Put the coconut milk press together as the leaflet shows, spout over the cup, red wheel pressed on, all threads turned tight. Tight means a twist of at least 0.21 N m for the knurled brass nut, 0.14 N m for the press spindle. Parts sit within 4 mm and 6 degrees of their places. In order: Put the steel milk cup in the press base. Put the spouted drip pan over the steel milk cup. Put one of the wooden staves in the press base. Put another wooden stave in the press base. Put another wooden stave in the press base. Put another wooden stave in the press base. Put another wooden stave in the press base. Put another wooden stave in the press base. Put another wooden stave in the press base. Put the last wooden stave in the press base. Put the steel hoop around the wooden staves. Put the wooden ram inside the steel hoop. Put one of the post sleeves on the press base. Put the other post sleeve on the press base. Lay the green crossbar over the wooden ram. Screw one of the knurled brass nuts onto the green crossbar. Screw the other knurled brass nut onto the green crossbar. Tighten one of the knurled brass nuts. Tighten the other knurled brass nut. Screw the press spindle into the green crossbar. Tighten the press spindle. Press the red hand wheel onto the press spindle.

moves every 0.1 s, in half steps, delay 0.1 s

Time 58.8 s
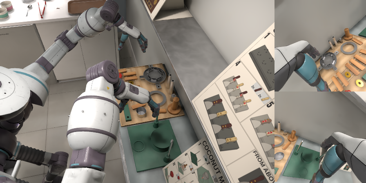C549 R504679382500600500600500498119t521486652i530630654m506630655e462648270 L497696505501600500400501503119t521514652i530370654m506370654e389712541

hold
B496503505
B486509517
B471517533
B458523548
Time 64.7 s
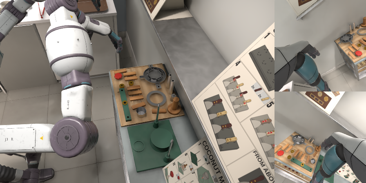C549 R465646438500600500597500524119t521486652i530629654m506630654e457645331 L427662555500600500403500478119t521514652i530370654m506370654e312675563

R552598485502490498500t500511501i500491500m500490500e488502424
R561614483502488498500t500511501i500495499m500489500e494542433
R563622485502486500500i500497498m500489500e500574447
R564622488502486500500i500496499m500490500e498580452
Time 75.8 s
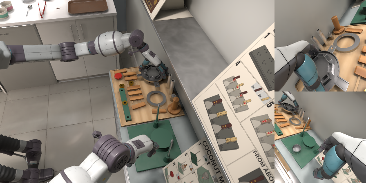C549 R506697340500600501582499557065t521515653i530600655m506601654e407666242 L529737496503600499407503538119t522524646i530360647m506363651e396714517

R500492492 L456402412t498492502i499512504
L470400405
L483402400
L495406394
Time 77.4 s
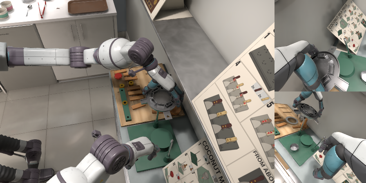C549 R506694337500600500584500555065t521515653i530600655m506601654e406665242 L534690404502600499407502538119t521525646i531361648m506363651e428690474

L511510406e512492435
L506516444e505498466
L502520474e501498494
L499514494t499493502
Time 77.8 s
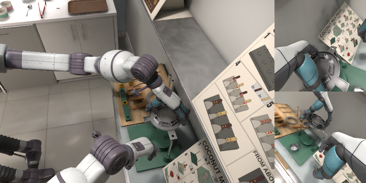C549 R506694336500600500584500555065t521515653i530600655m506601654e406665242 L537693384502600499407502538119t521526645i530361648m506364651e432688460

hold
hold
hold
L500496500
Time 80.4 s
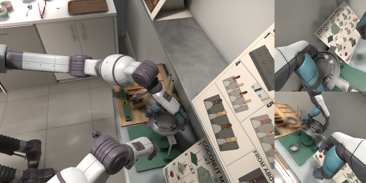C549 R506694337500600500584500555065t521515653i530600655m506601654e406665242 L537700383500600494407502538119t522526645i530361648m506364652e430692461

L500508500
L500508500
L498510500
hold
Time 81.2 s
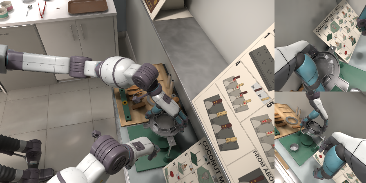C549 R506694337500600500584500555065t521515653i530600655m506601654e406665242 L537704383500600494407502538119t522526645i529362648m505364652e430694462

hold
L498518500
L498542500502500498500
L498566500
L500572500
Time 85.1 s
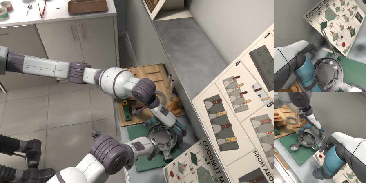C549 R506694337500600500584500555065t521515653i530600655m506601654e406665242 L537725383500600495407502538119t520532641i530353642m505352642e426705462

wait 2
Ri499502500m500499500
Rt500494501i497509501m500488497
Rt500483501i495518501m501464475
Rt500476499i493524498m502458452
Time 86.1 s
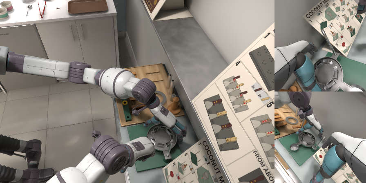C549 R506694337500600500584500555084t521488652i522628653m508556601e406665242 L537725383500600495407502538119t521532641i530353642m505352642e426706462

Rm500499495
hold
hold
Rt500507502i499491502 L491498504500504500500t501499501i500501501m500500501
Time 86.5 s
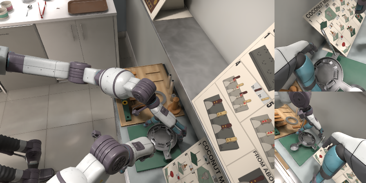C549 R506694337500600500584500555085t521486652i522630652m509554593e406665242 L537725383500600495407502538119t521532641i530353642m505352642e426706462

Rt500510501i499488502 L483498511500508500500t501495503i500504503m500504503
Rt501512501i500487501 L479498514500508500500t500491505i500507506m500507506
Rt500511500i500489500 L478498516500508500500t500489506i500510507m500510507
Rt500511500i500490500 L476498517502512500500t500492505i500511507m500511507
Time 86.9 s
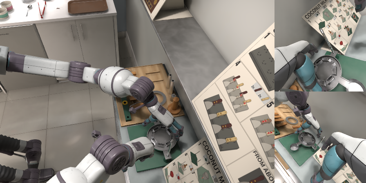C549 R506694337500600500584500555066t522498653i521615654m509554593e406665242 L533724385500600495409502542119t521526645i530357646m505357647e425707465

Rt500511500i500490500 L473498519502514500500i500511506m500511506
Rt500511500i500489500 L469498522500518500500t500497502i500511505m500511504
Rt500511500i500489500 L463498527500520500500t500495503i500511503m500511502
Rt500511500i500489500 L461498528500522500500t500493504i500510502m500510501e486506544
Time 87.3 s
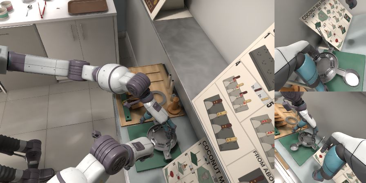C549 R506694337500600501584500555046t521512653i521602654m509554593e406665242 L527724389501600496414503552119t521519649i530372654m506371654e423709471

Rt500510500i501490500 L461496530502524500500t500491503i500509500m500510500
Rt500509500i501490500 L464500533502526500500t500490502i500508500m500510500
Rt500509500i501489500 L466502535500526502500t500490501i500509500m500511500
Rt500509500i500496500 L467504540500526502500t500490500i500510500m500511500
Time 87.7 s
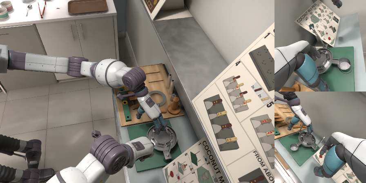C549 R506694337500600501584500555027t521524653i522589654m509554593e406665242 L520724395501600498424502565102t521507653i530385655m506385654e419711480

Rt500509500i500496500 L468504542502526502500t500490500i500510500m500511500
Rt500503500i500497500 L470506543502526500500t500490500i500510500m500510500
Ri500500501 L474508543502526500500t500489500i500510500m500510500
Rt500504499i500496499m500500499 L480512545502524500500t500489500i500511500m500511500
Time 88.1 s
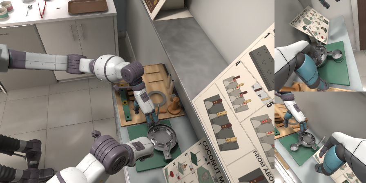C549 R506694337500600501584500555016t521532653i523583655m509554593e406665242 L513725404501600498438502578075t521494653i530398655m506399654e415713488

Rt500501500i500499500m500501500 L487512548500524500500t500489500i500511500m500511500
Rt500502499i500496499 L489514549500524500500t500489500i500511500m500511500
Rt501507498i501491498m500500497 L491516549502522502500t500489500i500505500m500505500
Rt500501500i500499500m499500500 L491516549502516502500t500490500i500505500m500504500
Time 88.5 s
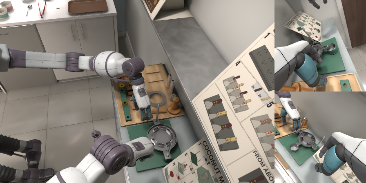C549 R506694337500600501584500555012t521535653i523580654m509555593e406665242 L510727413501600499452502588048t521480653i530412655m506413654e412714494

Rt500505499i500496499m500500499 L493516550502510500500t500499500i500502500m500501500
Rt499496501i499505501m500500502 L495516550500506500500t500498499i500505499m500503499
L495516550500504500500t500499500i500501500m500501500
L495516548t500495500
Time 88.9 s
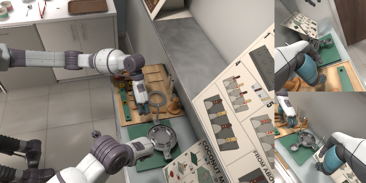C549 R506694337500600501584500555009t521537652i523579654m509554592e406665242 L509731423501600499458501591038t521475653i530416654m506415654e409715499

L496518546502502500500
L495516540t500497500i500502500m500501500
L496514538t501491498i500506498m500503499
L496512536t500499500i500499500m500499500
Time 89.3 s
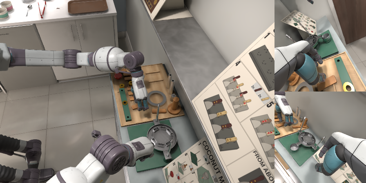C549 R506694337500600501584500555013t521534653i523581654m509554593e406665242 L508734432501600500459501591033t522470653i530417655m506416654e405716503

L497510532e487498520
L496512526
L497512522
L499512514
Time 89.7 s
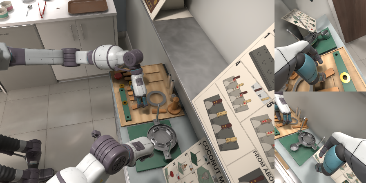C549 R506694337500600500584500555013t521534653i523581654m509554593e406665242 L507736439501600500459500591034t522469653i530415655m506415654e402717507

L500512508
L499512506
L499510506
L499506504
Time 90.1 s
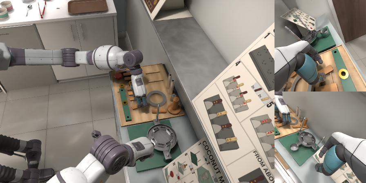C549 R506694337500600500584500555013t521534653i523581654m509554593e406665242 L507739440501600500459500591034t522469653i530415655m506415654e401718508

hold
hold
hold
L502516500
L504532501498500500500
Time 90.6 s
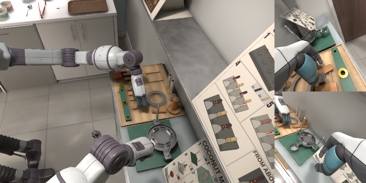C549 R506694337500600500584500555013t521534653i523581654m509554593e406665242 L507739441501600500459500591034t522469653i530415655m506415654e401718508

L502540500
L502532500
L500518500
hold
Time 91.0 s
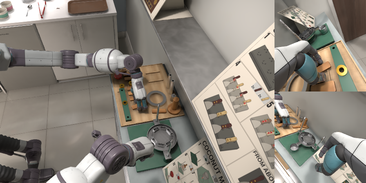C549 R506694337500600500584500555013t521534653i523581654m509554593e406665242 L507747441501600499459501591034t522469653i530415655m506415654e399721507

hold
L500500500
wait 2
L500502500
hold
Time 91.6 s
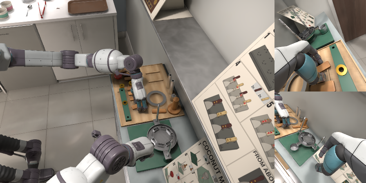C549 R506694337500600500584500555013t521534653i523581654m509554593e406665242 L507747441501600499459501591034t522469653i530415655m506415654e399721507

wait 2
Lt500499500i500502500m500501500
L500502500t500496500i500506500m500505500
hold
Lt500496500i500506500m500505500
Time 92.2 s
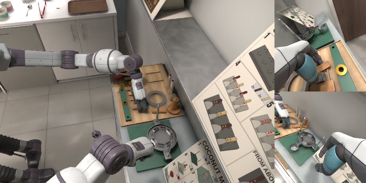C549 R506694337500600500584500555013t521534653i523581654m509554593e406665242 L507747441501600499459501591028t522467653i530419655m506418654e399721507

L500500500502502500500t500497500i500506500m500505500
Lt500502500i500503500m500505500
L500500500500500500500t500498500i500502499m500500499
L500496500t500492498i500504498m500500499
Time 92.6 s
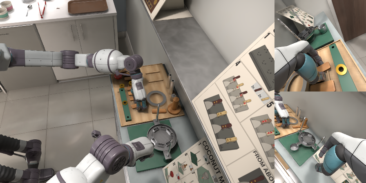C549 R506694337500600500584500555013t521534653i523581654m509554593e406665242 L507747441501600500460500592024t522467653i530423655m506422655e399721507

L498476500t501487497i500506498m500500499
L497454495501500496500t501488497i500507498m500503499
L484440482505502485500i500508498
R497500503500502500500 L467438466511504470500m500504499
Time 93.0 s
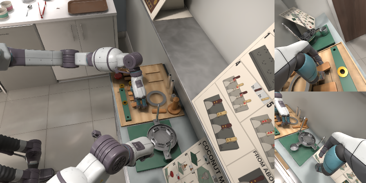C549 R506694337500600500584500555013t521534653i523581654m509554593e406665242 L507741440503600500460501592022t521464653i530423655m506421654e400720508

R494502525500506498500 L452436448514504454500
R488502555500510498500 L446438439516506444500
R482506590501518496500 L448446439520506439500
R481508615501524496500e558500544 L455458443520508437500
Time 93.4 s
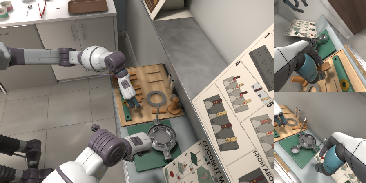C549 R504694344501600501586499550013t521534653i523581654m509554593e408665243 L499728430536593511464503593022t521465653i530423655m506421654e394721514

R477510630501526494500e571498559 L465474447520508437500
R476508636501528494500e582502573 L472486453520508437500
R474510638501528494500e589506589 L477492456521508435500
R474512636501528496500e591506598 L479498456519508434500
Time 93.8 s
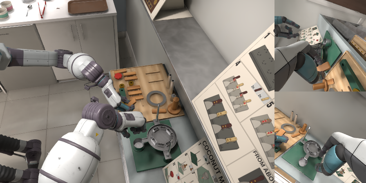C549 R499696370504600502594495533013t521534653i523581654m509554593e422666254 L493721420573566520470504595022t521465653i530423655m506421654e386728516

R477508630501526494500e587500607 L483496457519506434500
R478510620501526496500e579502606 L483502457520506437500
R484510591501520496500e557502584 L491498449519506441500
R487520559500512498500 L495504438518506449500
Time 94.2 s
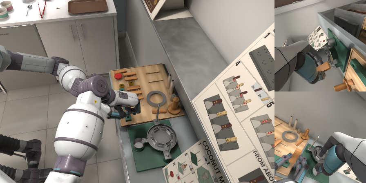C549 R494699397507600502599492513013t521534653i523581654m509554593e442667280 L491718410595520523476503597022t521465653i530423655m505421654e374745510

R494514525 L502500437513504462500
R499508506 L504504446510502475500
L505502468
hold
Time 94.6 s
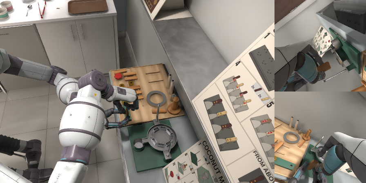C549 R494701400508600502599492511013t521534653i523581654m509554593e444667283 L491717400598500522478500598022t521465653i530423655m505421654e372752502

hold
hold
R497514497508502500500t500501500
R493528492514502501500t500504500i500497500
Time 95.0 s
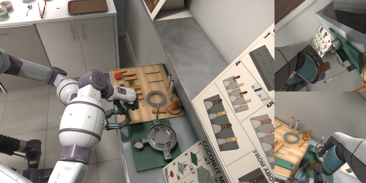C549 R494701401508600502599492511013t521534653i523581654m509554593e444668283 L491717400598500522478500598022t521465653i530423655m505421654e372753500

R493532492
R497522497t500504500i500497500 L500500498
R500512502t500503500i500496500
Rt500503500
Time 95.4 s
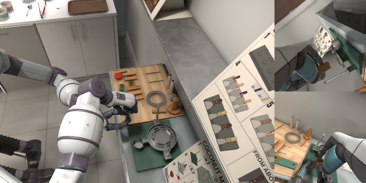C549 R493706400508599508599492510007t521538653i523578655m509554593e441672279 L491717399598500522478500598022t521465653i530423655m505421654e372753500

R500502500t500503500i500496500
Rt500503500i500496500
Rt500503500i500496500
Rt500503500i500496500
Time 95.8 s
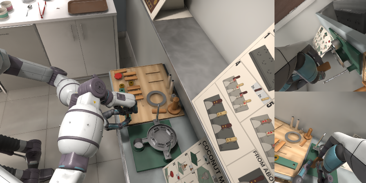C549 R493707400508599508599492510001t521542653i524573655m508554593e441672279 L491717399598500522478500598022t521465653i530423655m505421654e372753500

Rt500503500i501496500
Rt500503500i500501500
Rt500502499i500496499m500500499 Lt501492498i499506498m500502499
R500498500t500506498i501492497m500500496 L500498500t500497500i500502500m500501500
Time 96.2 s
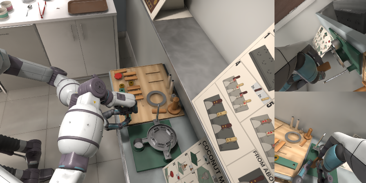C549 R493706400508599508599492510000t521544653i524572655m508554593e441672279 L491718399598500522478500598022t522465653i530423655m506422654e372753500

Rt501509497i502487496 L500496500t500501500i500499500m500499500
Rt501510497i502489496m500500496
Rm500500496 Lt500501500i500499500m500499500
Rt501510497m500500496 Li500499500m500499500
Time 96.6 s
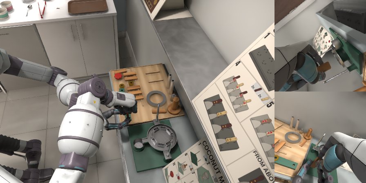C549 R493706400508599508599492510000t522544653i525570654m509555588e441672279 L491717399598500522478500598025t521466653i530422655m505420654e372753500

R504500499500502500500m500500496 L496500499t500503500i500497500m500497500
R520502494500504500500m500500496 L478502497t500504500i500496500m500496500
R540506486500508500500 L460504495500500502500t500503500i500496500m500496500
R558512462498516500500m500500496e497496495 L466504505497500512500t500501500i500496500
